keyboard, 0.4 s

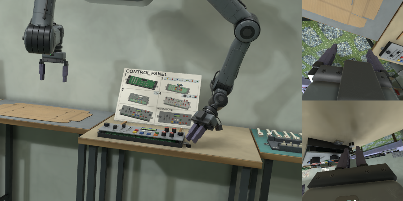R 197 364 1341, -53 71 -47, 66 0 -75, 22. L -432 186 1533, 0 100 0, 100 0 -7, 94. Base. Camera 401, 1 16 99, 100 -8 0

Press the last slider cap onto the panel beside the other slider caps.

R> a1 f14 s1
